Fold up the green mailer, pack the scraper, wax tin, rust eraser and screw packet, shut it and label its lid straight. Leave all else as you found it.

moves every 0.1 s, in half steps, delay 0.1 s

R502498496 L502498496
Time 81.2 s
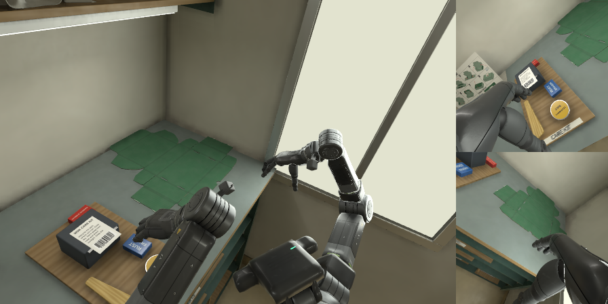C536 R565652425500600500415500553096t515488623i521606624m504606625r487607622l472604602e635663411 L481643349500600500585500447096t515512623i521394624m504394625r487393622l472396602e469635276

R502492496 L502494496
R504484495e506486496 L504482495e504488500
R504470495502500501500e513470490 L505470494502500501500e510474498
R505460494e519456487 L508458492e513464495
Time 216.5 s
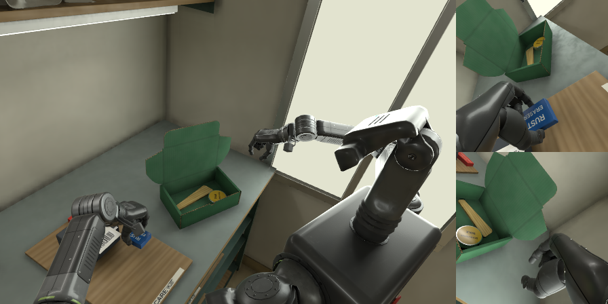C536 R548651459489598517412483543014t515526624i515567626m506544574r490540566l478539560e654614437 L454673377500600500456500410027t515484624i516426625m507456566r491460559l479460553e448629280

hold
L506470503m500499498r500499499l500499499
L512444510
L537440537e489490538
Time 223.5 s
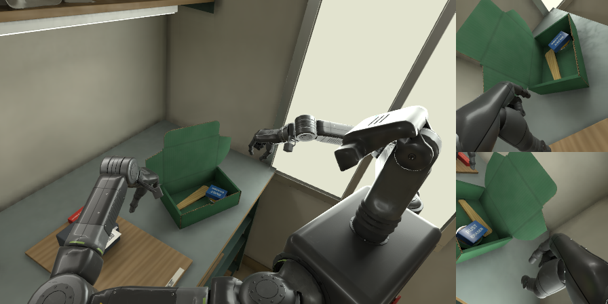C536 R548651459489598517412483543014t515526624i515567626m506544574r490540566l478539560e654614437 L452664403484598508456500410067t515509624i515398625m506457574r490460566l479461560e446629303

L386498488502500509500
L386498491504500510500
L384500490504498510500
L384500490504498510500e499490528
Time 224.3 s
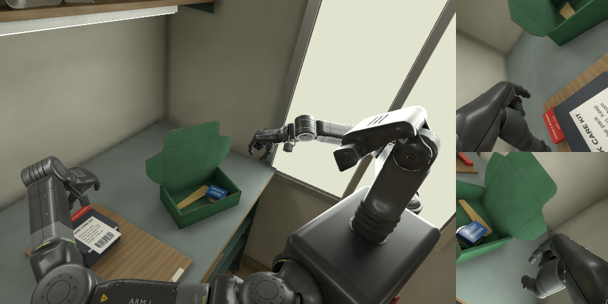C536 R548651459489598517412483543014t515526624i515567626m506544574r490540566l478539560e654614437 L408668401475596512457500410067t515509624i515398625m506457574r490460566l479461560e447629310

L496508498
hold
hold
hold
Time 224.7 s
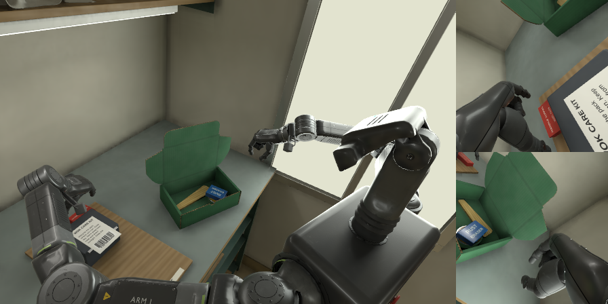C536 R548651459489598517412483543014t515526624i515567626m506544574r490540566l478539560e654614437 L405673401474596512457500410067t515509624i515398625m506457574r490460566l479461560e447631311

hold
L506518500t500492501i500509501
L508536503t500486501i500514501
L507550502t500487500i500514500
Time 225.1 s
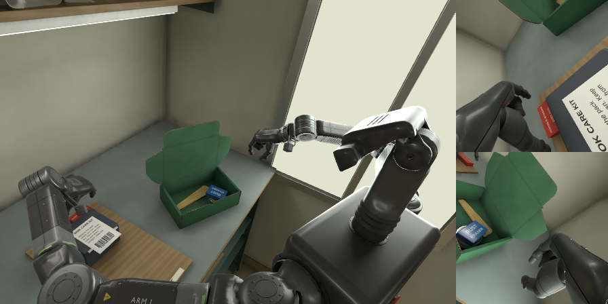C536 R548651459489598517412483543014t515526624i515567626m506544574r490540566l478539560e654614437 L405676401474596512457500410059t515505624i515403625m506457574r490460566l479461560e447631311

L503546500t500490500i500511500
L503538497t500496500i500505500
L501526499t500498500i500501500
L502520496t501490500i500507500m500500499r500500499l500500499
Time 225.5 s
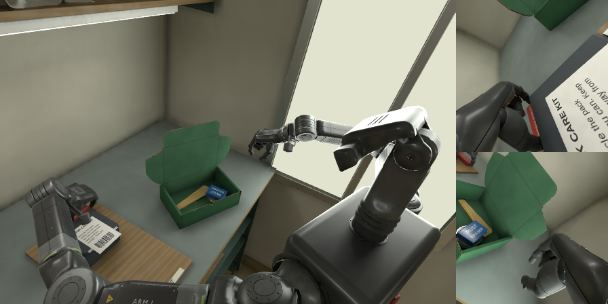C536 R548651459489598517412483543014t515526624i515567626m506544574r490540566l478539560e654614437 L406684401474596513457500410045t514496624i515414625m506457574r490460566l479461560e448635311

L501508499t501488500i500510500m500500497r500500497l500500498
L501494499t501487500i501512500l500500497
L501486499t501487500i501513500m500500497r500500497
L500470500t501485500i501514500m500500497r500500497l501500497
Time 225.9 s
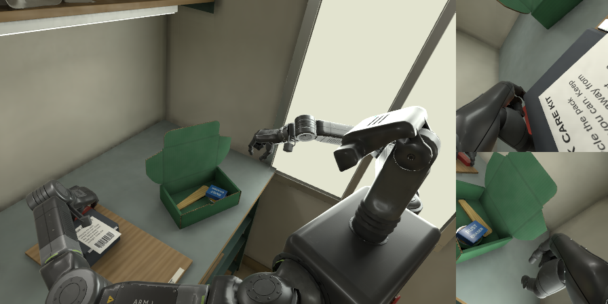C536 R548651459489598517412483543014t515526624i515567626m506544574r490540566l478539560e654614438 L406686401474596512457500410044t515494624i515414625m507457571r490460563l479461557e449636311

L500454500t501484499i501515499m500500497r500500497
L501442499t501483499i501516499m500500497r500500497l501499498e493472495
L503440497t501482499i501518499m500500497l500499498
L501456499
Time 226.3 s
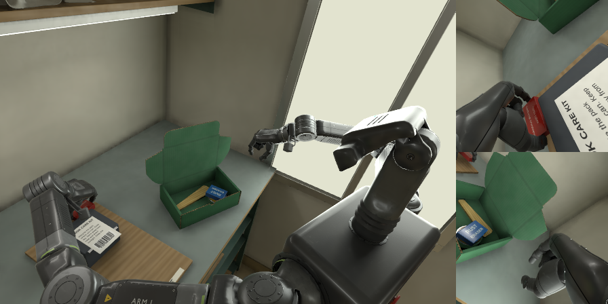C536 R548651459489598517412483543014t515526624i515567626m506544574r490540566l478539560e654614437 L406677401474596512457500410043t515494624i515414625m507457568r491460560l479460554e448633311

Lt501480498i501519498m500500497r500499498l500499498
hold
hold
Lm500499498r499499498l500499499
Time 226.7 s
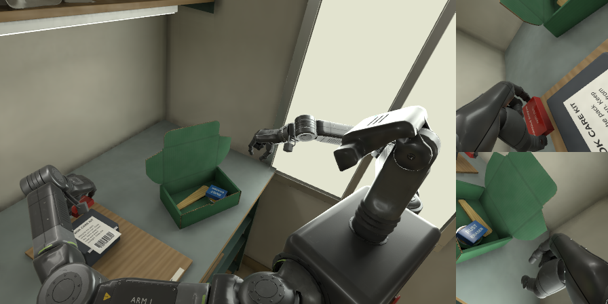C536 R548651459489598517412483543014t515526624i515567626m506544574r490540566l478539560e654614437 L406674401474596512457500410043t515494624i514414625m507457564r491459558l479459552e447631311

hold
hold
L502496496t501481499m500499500r500498499l500500499
hold
hold
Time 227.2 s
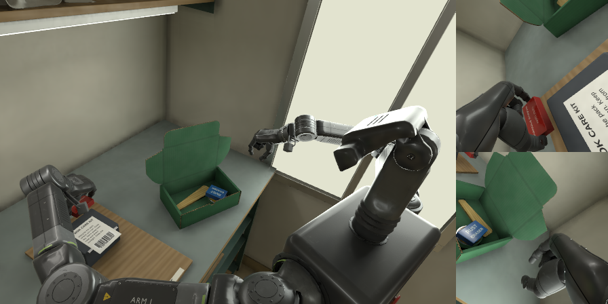C536 R548651459489598517412483543014t515526624i515567626m506544574r490540566l478539560e654614437 L406673401474596512457500410044t515494624i514414625m507455563r490458556l478458551e447631311

hold
L501470499
L508442500
L534426507501506501500
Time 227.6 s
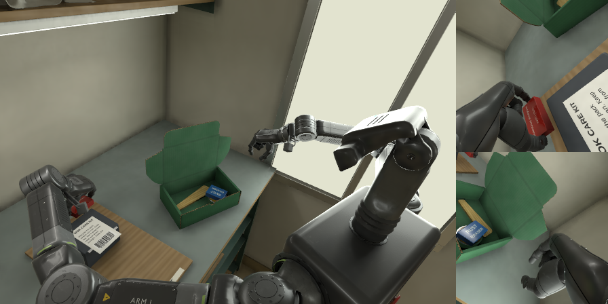C536 R548651459489598517412483543014t515526624i515567626m506544574r490540566l478539560e654614437 L406672401474596512457500410044t515494624i514415625m507455563r490457556l478458551e447630310

L566436513500512500500
L594458519500516500500
L611482523500518500500e498498489
L618498525500520500500e499502493
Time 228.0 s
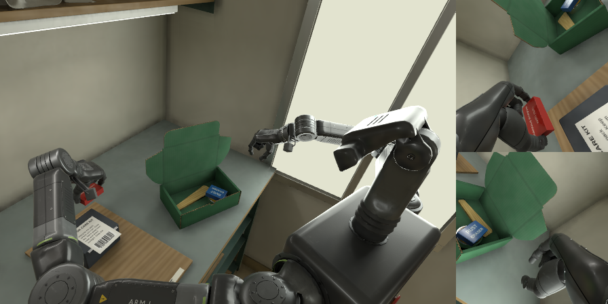C536 R548651459489598517412483543014t515526624i515567626m506544574r490540566l478539560e654614437 L417660403474596515451500413044t515494624i514415625m507455563r490457556l478458551e446627308

L619498526500522500500
L619498526499522499500
L619498526499522499500t500480499
L619498526501522499500
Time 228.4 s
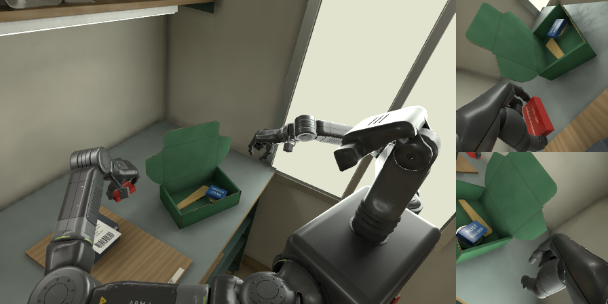C536 R548651459489598517412483543014t515526624i515567626m506544574r490540566l478539560e654614437 L440660408476596518439499421044t515494624i514415625m507455563r490457556l478458551e446628307

L618498525501520499500
L621498525501520499500e506504536
L618498525500520500500e507500543
L619496526500522500500e509502549
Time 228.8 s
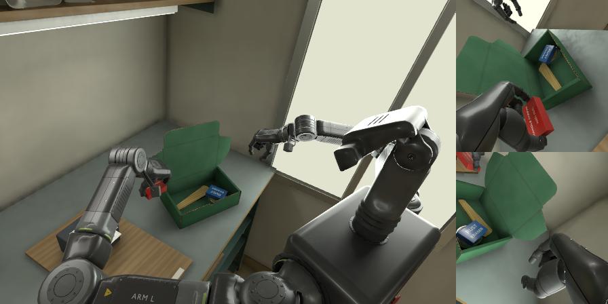C536 R548651459489598517412483543014t515526624i515567626m506544574r490540566l478539560e654614437 L464660412479596521429500430044t514494624i514415625m507455563r490457556l478458551e447630313

L616498526500522500500e512506551
L610514521500520497500
L596534518501516499500
L559562511500510500500
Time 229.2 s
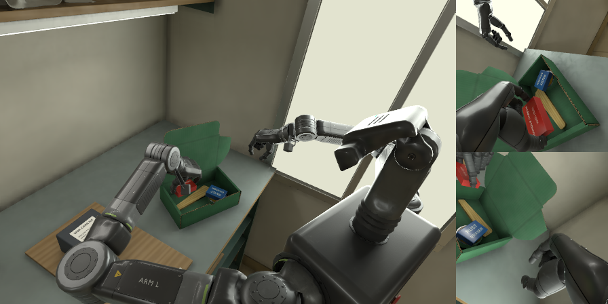C536 R548651459489598517412483543014t515526624i515567626m506544574r490540566l478539560e654614437 L487661417483596523419500441044t514494624i514415625m507455563r490457556l478458551e450631323

L527580505500506500500
L504596499
L500592497
L499572496
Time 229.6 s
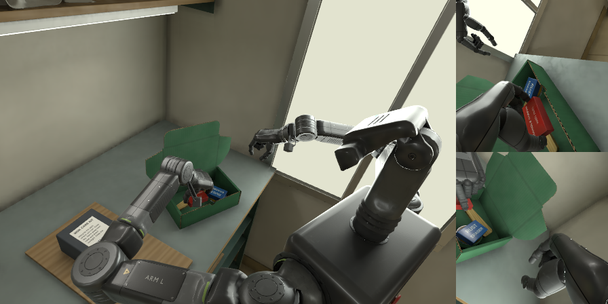C536 R549651459489598517412483543014t515526624i515567626m506544574r490540566l478539560e654614437 L495676419484596524416500445044t514494624i514415625m507455563r490457556l478458551e453638325

L500544497
L500522497
L500510497
L500504497
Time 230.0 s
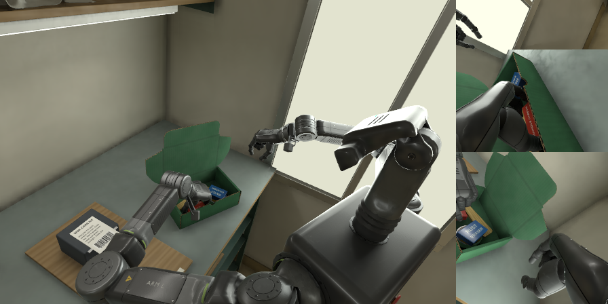C536 R549651459489598517412483543014t515526624i515567626m506544574r490540566l478539560e654614437 L495687419484596524416500445044t514494624i514415625m507455563r490457556l478458551e455644324

hold
hold
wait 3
L497498497
hold
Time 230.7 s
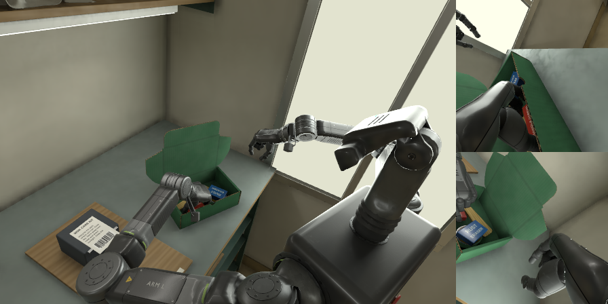C536 R549651459489598517412483543014t515526624i515567626m506544574r490540566l478539560e654614437 L495688419484596524416500445044t514494624i514415625m507455563r490457556l478458551e455644324

hold
hold
R491478502501508504500 Lt500485499i502514499
R483454511504518507500e476484509 L501496499t500495500i501505500
R471430519504530510500e463476515 L500494497t500501500i500499500
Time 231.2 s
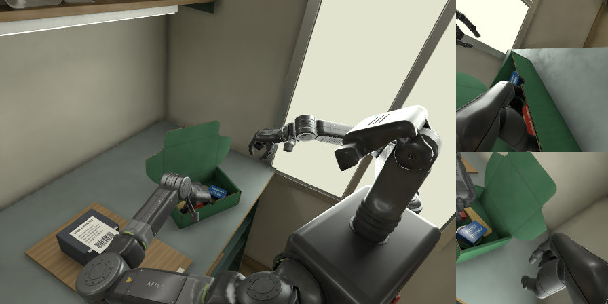C536 R548651459489598517412482545014t515526624i515567626m506544574r490540566l478539560e654614438 L495688419484596524416500445044t514494624i515414625m507455563r490457556l478458551e455644323

R464420523504536513500e451470518 L500492497t500501500i499499500
R459412524505538514500 L500486497t500502500i499498500
R459410524505538512500 L500474497t500502500i500498500
R462410524505540512500 L500454497t500505500i500494500m500501502r500501501l500501501e490474504
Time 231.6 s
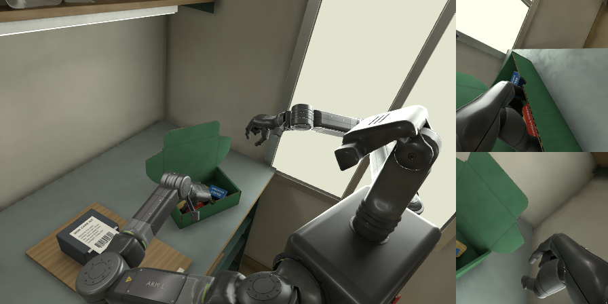C536 R541636464485596523426474562014t515526624i515567626m506544574r490540566l478539560e645608441 L495687419484596524416500445048t514496624i514412625m507455563r490457556l478458551e455644324

R458410525505540514500 L499432499t500509500i500490500m500501505r500501502
R447416525505538514500 L497410497501498499500t500507500m500502507r500502506l500501504
R432420524505534512500 L490398493500496497500t501504500i501496500m500501507r500501504
R416444518504526507500e392462498 L464410479500488489500t501500500m500500506r500501507l501501506
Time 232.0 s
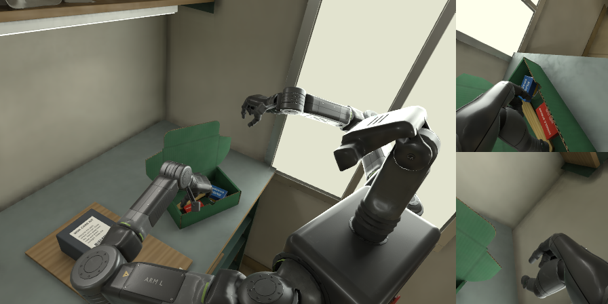C536 R533619470484594530448466579014t515526624i515567626m506544574r490540566l478539560e630602444 L495675419484596525417500445060t514504624i514402625m507456568r490458558l478460552e453638325

R400466513503516506500e391468491 L439430466501480480500l501500503
R391486508 L420452457500476476500r500501504l500500503
R388498505 L417466454500474473500l500500502
R392502504 L415470456500472473500
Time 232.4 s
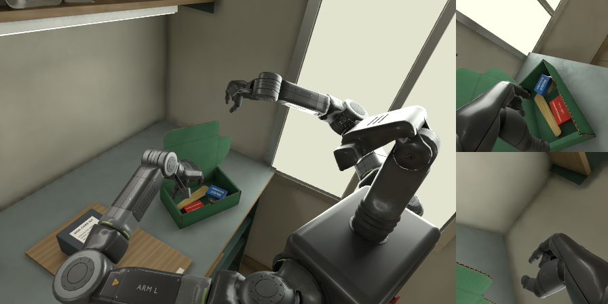C536 R514611475484593533460463584014t515526624i515567626m506544574r490540566l478539560e609595444 L485660413492597523424509436060t515504624i515401625m507456574r490460565l478460558e449633317

R402504506 L418472456500472473500e493490433
R436502504 L417470454500472473500l501501501e496486436
R474500502 L417472454500474473500
L418472456500474473500
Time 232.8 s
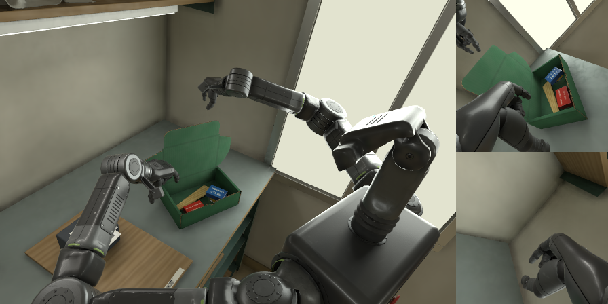C536 R495611476484593533460463584014t515526624i515567626m506544574r490540566l478539560e590595439 L468655405506597522441521422060t515504624i515402625m507456574r490460566l479461559e447631303

L427472459500474476500
R504500502 L453482473499482484500
L481492488
hold
